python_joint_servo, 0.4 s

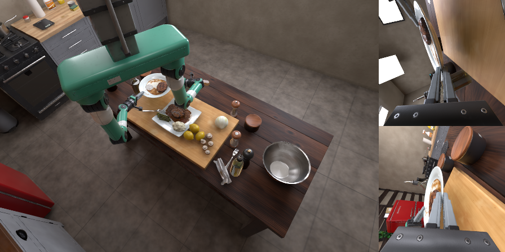R joints 58 2 84 -108 93 -18, 330 -295 1033, 77 57 -30, -11 -34 -93, 5. L joints -21 -8 95 62 -34 11, 353 -61 1033, 59 -75 -31, -3 36 -93, 5. Torso joints 463. Base. Camera -747 86 2119, 50 -23 -83, -49 -87 -6
right.servo_j([1.018, 0.028, 1.468, -1.880, 1.628, -0.311])
right.gripper.move(0.005)
left.servo_j([-0.363, -0.137, 1.652, 1.078, -0.586, 0.194])
left.gripper.move(0.005)
torso.move(0.463)
base.move(0.000, 0.000, 0.000)

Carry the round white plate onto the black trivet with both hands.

right.servo_j([1.011, 0.188, 1.489, -1.870, 1.641, -0.143])
right.gripper.move(0.000)
left.servo_j([-0.466, 0.060, 1.665, 0.770, -0.658, 0.541])
left.gripper.move(0.000)
